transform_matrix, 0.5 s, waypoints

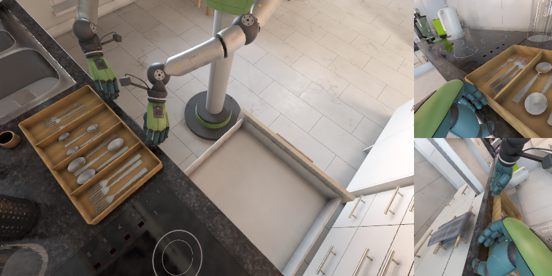R 643 -309 151, 28 -6 -96, 54 84 10, 32, tips 15 24 124, 22 70 126, 4 71 125, -12 71 121, -28 73 109. L 777 -85 159, 32 -30 -90, -78 -62 -7, 32, tips 15 -23 124, 21 -70 125, 4 -70 125, -13 -70 122, -28 -73 109. Camera 1019 185 801, -44 -9 -90, -32 95 6
right matrix: -0.796 0.537 0.279 0.643 0.543 0.837 -0.060 -0.309 -0.266 0.104 -0.958 0.151; gripper: 0.032; thumb: 0.015 0.024 0.124; index: 0.022 0.070 0.126; middle: 0.004 0.071 0.125; ring: -0.012 0.071 0.121; little: -0.028 0.073 0.109
left matrix: 0.539 -0.778 0.322 0.777 -0.720 -0.624 -0.303 -0.085 0.437 -0.069 -0.897 0.159; gripper: 0.032; thumb: 0.015 -0.023 0.124; index: 0.021 -0.070 0.125; middle: 0.004 -0.070 0.125; ring: -0.013 -0.070 0.122; little: -0.028 -0.073 0.109

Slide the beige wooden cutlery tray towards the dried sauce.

right matrix: -0.796 0.537 0.279 0.613 0.542 0.838 -0.067 -0.295 -0.270 0.097 -0.958 0.192; index: 0.021 0.070 0.126; middle: 0.004 0.072 0.125
left matrix: 0.537 -0.778 0.326 0.747 -0.720 -0.625 -0.302 -0.071 0.439 -0.073 -0.896 0.198; middle: 0.004 -0.071 0.125
